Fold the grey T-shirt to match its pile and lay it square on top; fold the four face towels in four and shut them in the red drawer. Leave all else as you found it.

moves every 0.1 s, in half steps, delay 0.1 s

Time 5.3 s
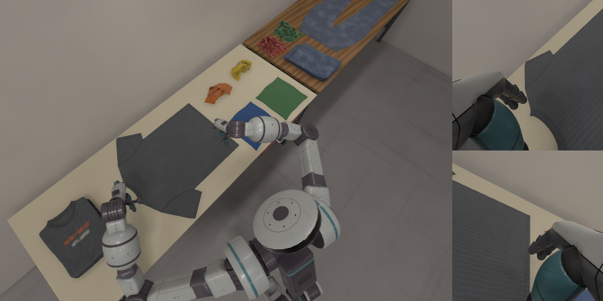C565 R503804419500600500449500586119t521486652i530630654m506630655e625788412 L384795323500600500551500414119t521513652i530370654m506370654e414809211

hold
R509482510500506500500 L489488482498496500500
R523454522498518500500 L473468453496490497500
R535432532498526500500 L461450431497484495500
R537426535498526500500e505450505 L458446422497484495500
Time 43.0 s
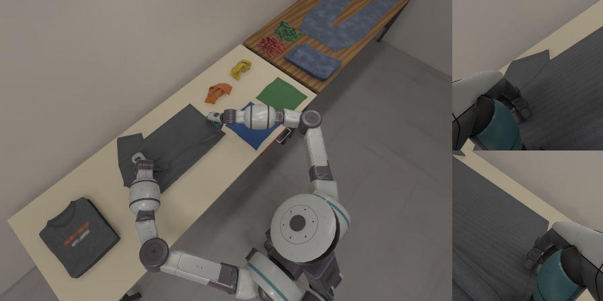C565 R490837455498600502427497568045t521525653i530591654m506591654e625770421 L385836384498600502573503432050t521477653i530407655m506407655e436765255

R490502509 Le500546500
L498504500
hold
hold
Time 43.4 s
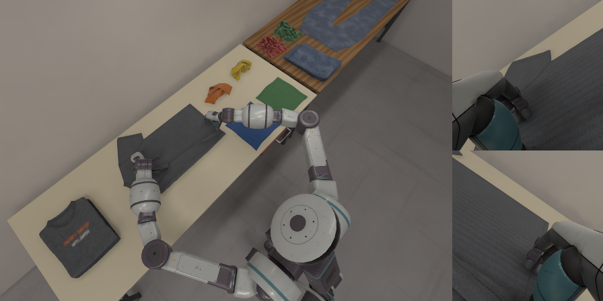C565 R488838457498600502427497568045t521525653i530591654m506591654e623770421 L383836385498600502573503432050t521477653i530407655m506407655e436774255

R500500500t501499500
hold
hold
hold
hold
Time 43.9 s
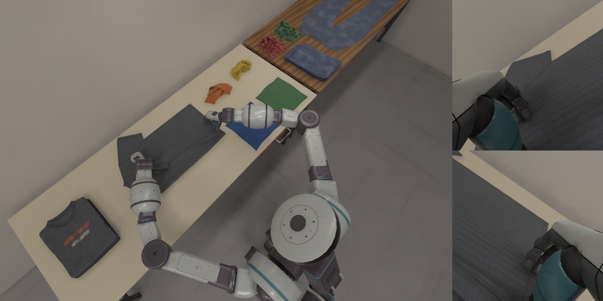C565 R488838457497600503427496568046t522524653i530591654m506591654e623770421 L383836385497600502573503432050t521477653i530407655m506407655e436774255

B505500500
B517500500
B531500500
B537500500
B530500500
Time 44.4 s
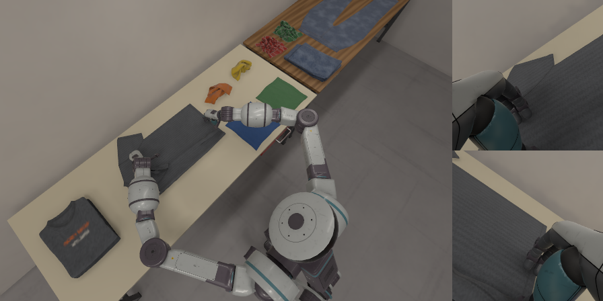C565 R484836460497600503427496568046t522524653i530591654m506591654e619770425 L379834389497600503573504432050t521477653i530407655m506407655e431774259

B515500500
hold
Rt500501500
hold
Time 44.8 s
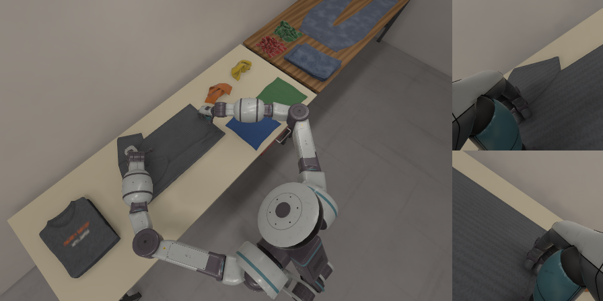C565 R477838467498600502427497568046t522524653i530591654m506591654e612770431 L372837395498600502573503432051t521478653i530407655m506407655e425774265

hold
hold
hold
hold
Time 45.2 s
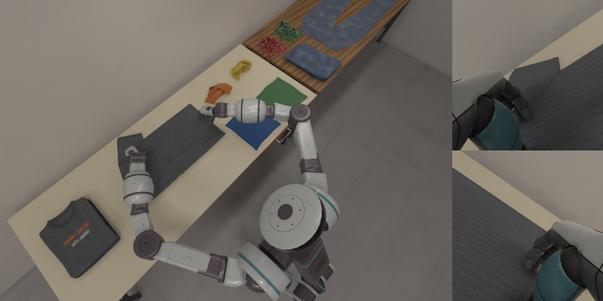C565 R478838467498600502427497568045t522525653i530591654m506591654e613770431 L373837395498600502573503432050t521478653i530407655m506407655e426774264

hold
R500500500
Rt500499500i500501500m500501500 Lt500499500
R493486505 L502480498t500501500i500499500m500499500e498478498
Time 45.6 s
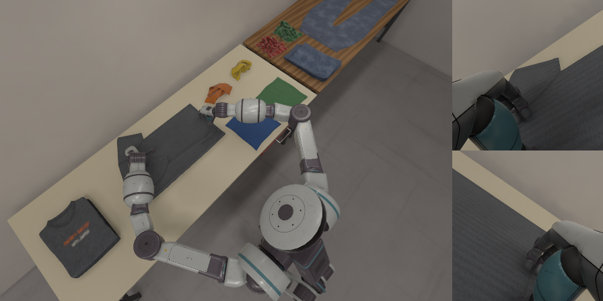C565 R478837466497600503427496568045t522525653i530591654m506591654e613770431 L373836395497600502573504432050t521478653i530407655m506407655e426774264

R484460511 L507446495t500499500i500501500m500501500e497452491
R477438516t500498500i500501500m500502500 L508420491t500502500i500498500m500498500e498442488
R475434518t500499500m500501500 L510416489t500500499i501500500m501500500e498454488
R472434520t500498500i500502500m500502500 L508418491t500503500i500497500m500497500
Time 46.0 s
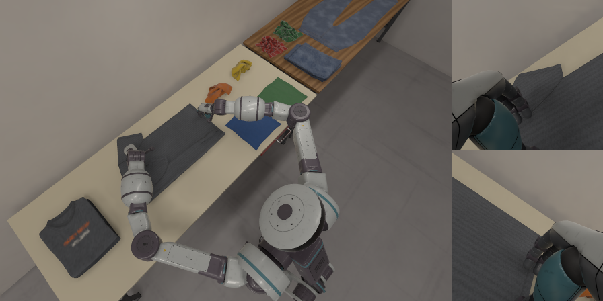C565 R475831468497600502427497568048t522524653i530592654m506592654e610767431 L374827394497600502573504432050t521477653i530407655m506407655e425767263

R475442518e470478497 L509422493
R479450517e476474496 L505436497
R491474507500500500500 L505468497
R500498502
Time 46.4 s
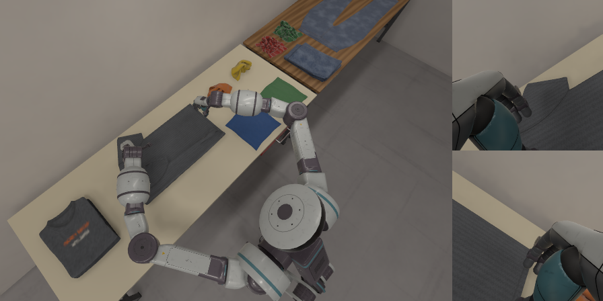C565 R470818472497600502427497568051t521522653i530594654m506594654e604762430 L376811392497600503573504432056t521480653i530404655m506404655e425759261

hold
hold
hold
hold
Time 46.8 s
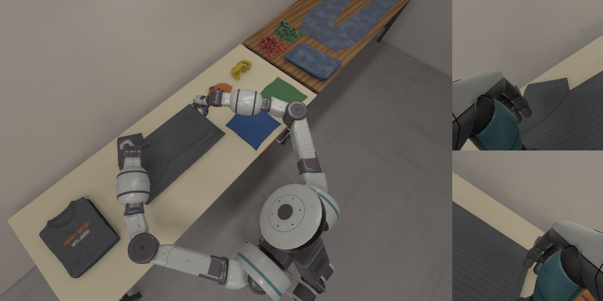C565 R470818473498600502427497568051t521522653i530594654m506594654e604762430 L376811392497600502573503432056t521480653i530404655m506404655e425759261

L500496500
hold
hold
hold
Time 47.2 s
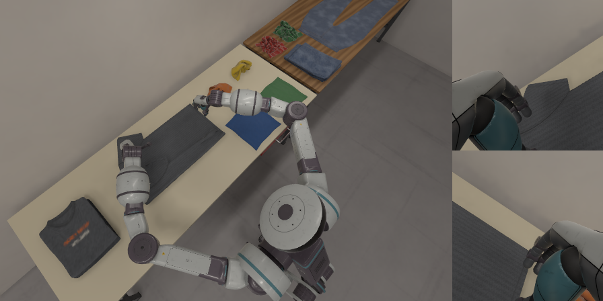C565 R470818472498600502427497568051t521522653i530594654m506594654e604762430 L376810392497600502573504432056t521480653i530404655m506404655e425758261

hold
B501500500
B510500500
B525500501
B542499502
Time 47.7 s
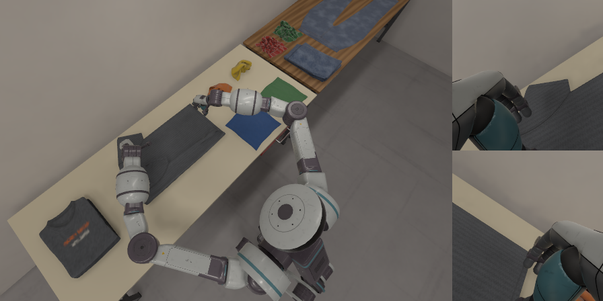C565 R469817473497600503427496568051t521522653i530594654m506594654e603762431 L375809393497600503573504432056t521480653i530404655m506404655e425759261

B553499503
B557499503
B554500502
B544500501
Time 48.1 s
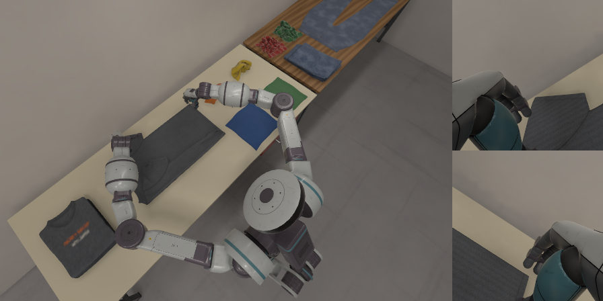C565 R451819488498600502426497568051t521522653i530594654m506594654e588762444 L358812407498600502574503432056t521480653i530404655m506404655e411759274

B529500501
hold
hold
hold
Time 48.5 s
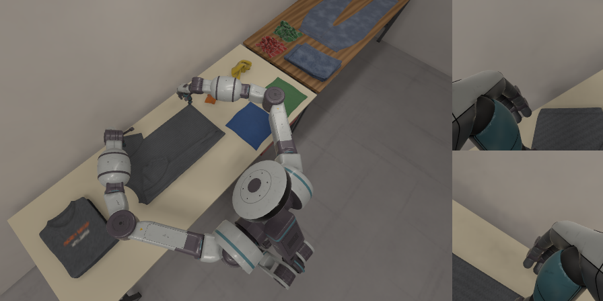C565 R443819495498600502426497568051t521522653i530594654m506594654e578762454 L349812414498600502574503432056t521480653i530404655m506404655e401758283

hold
hold
hold
hold
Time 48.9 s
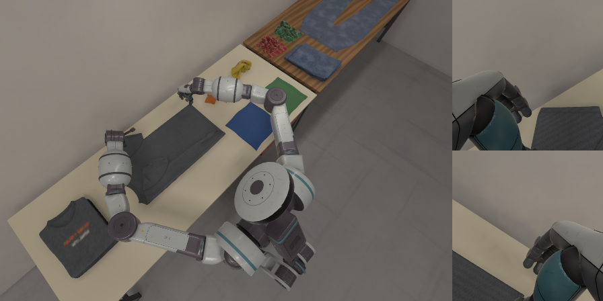C565 R444818494498600502426497568051t521522653i530594654m506594654e579762453 L351811413497600502574503433056t521480653i530404655m506404655e402758282

hold
hold
hold
hold
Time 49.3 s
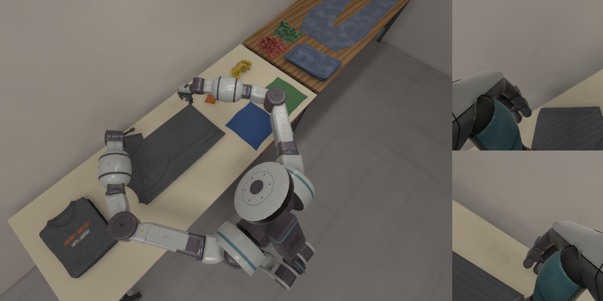C565 R444818494498600502426497568051t521522653i530594654m506594654e578762453 L351810413497600502574504433056t521480653i530404655m506404655e401758282

R496502499 L496502497 B500500499
R491500494500498500500 L494500489500498500500 B500500497
R482498487 L489498480 B500500494
R473498481500496500500 L485498471500496500500 B500500491
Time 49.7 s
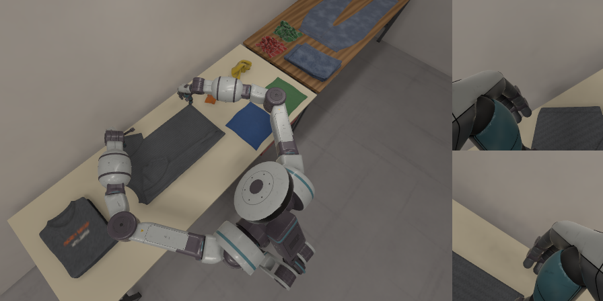C565 R444818494498600502426497567051t521522653i530594654m506594654e578762453 L350810413497600502574503433056t521480653i530404655m506404655e401758282

R463500478500496500500 L478500462500496500500 B500500488
R458502475500494500500 L473502455500494500500 B500500486
R451500467500492500500e456496495 L470500448500492500500 B501500483
R445500464500492500500e457496493 L467500440500492500500 B501500481
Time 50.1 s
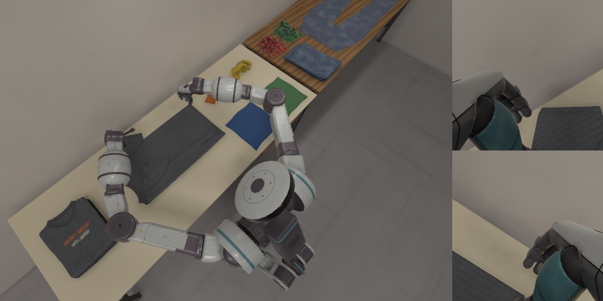C565 R444818494498600502426497567051t521522653i530594654m506594654e578763452 L350810413497600502574504433056t521480653i530404655m506404655e400758281

R440498461500492500500e451496492 L464500435500492500500 B501500479
R436502459500492500500e447500491 L459500430500492500500 B500500478
R432498456500492500500e447498489 L460500426498492500500 B500500476
R430500456500490502500e443500490 L458500424498490500500e494504440 B500500475
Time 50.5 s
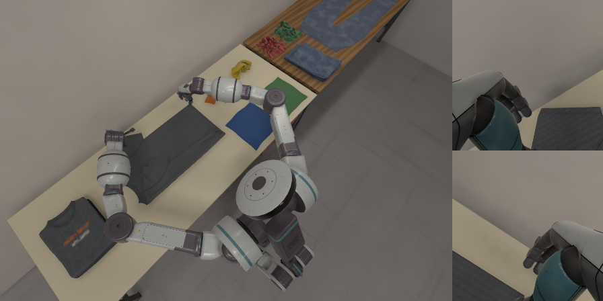C565 R444818494498600502426497568051t521522653i530594654m506594654e578762451 L350810413497600503574504432056t521480653i530404655m506404655e398758281

R430500456500490502500e445500489 L458500424500490500500e490508439 B501500475
R430502456500490500500 L458502426500490498500e492510440 B501500476
R430500456502492500500 L457500428500490498500 B501499477
R434500459502492500500 L461500431498492500500 B501499477
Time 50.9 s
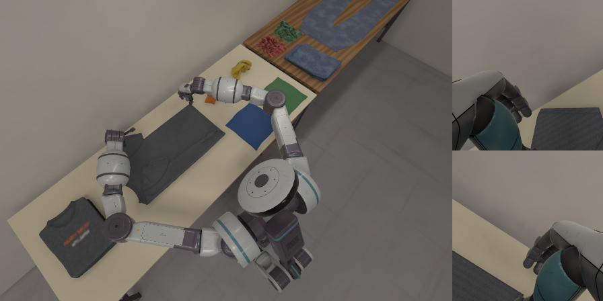C565 R444818495498600502426497568051t521522653i530594654m506594654e578762449 L351811414498600503574504432056t521480653i530404655m506404655e396759281

R440498461500492500500e449498487 L465496433500492500500 B500500478
R445500464500492500500e453496488 L467498440500492500500 B500500480
R449500467500492500500e459496489 L468500446500492500500 B500500483
R454500470500494500500 L471504453e495510467 B501500485
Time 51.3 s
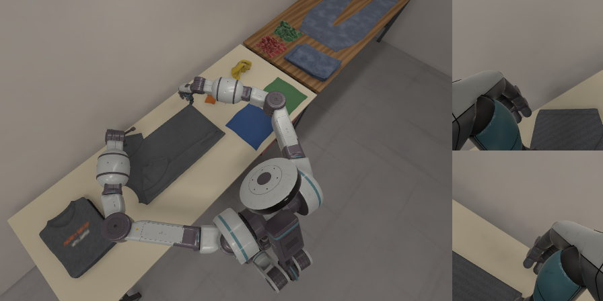C565 R445818495498600502427497568051t521522653i530594654m506594654e577762446 L351810414497600503574504432056t521480653i530404655m506404655e395759281

R463500480500496500500 L478502462500496500500 B501500487
R472502483500496500500 L483502471498496500500 B500500490
R482496489 L489494480 B500500493
R491498490 L494498487500498500500 B500500496
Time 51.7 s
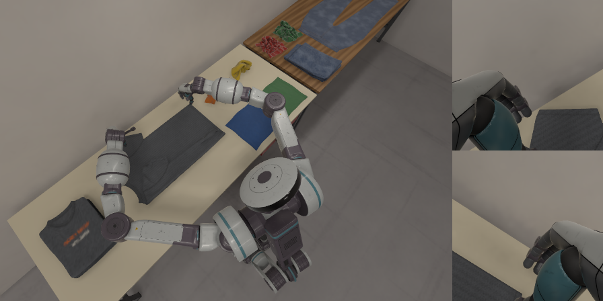C565 R445818495498600502427497568051t521522653i530594654m506594654e577763445 L351810415497600502573503432056t521480653i530404655m506404655e395760281

hold
hold
R498502502
Re498496498
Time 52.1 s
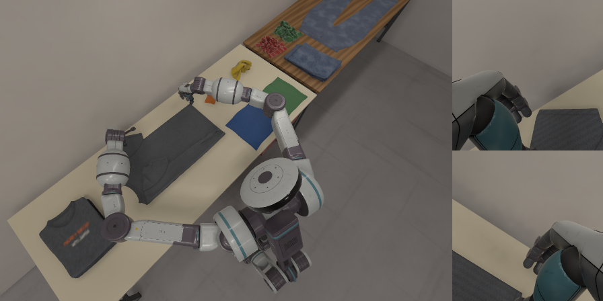C565 R445818495498600502427497568051t521522653i530594654m506594654e577763445 L351810414497600503573504432056t521480653i530404655m506404655e394760281

Le500502500
Re502494498
L500504498
R500498502
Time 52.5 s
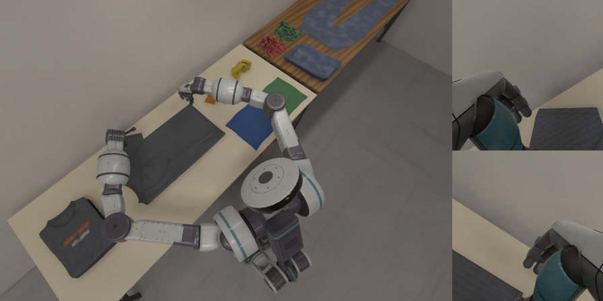C565 R445818495498600502427497568051t521522653i530594654m506594654e577763445 L351811414497600502573504432056t521480653i530404655m506404655e395760281

hold
hold
R504512499 L489516514
R511524498 L481532527
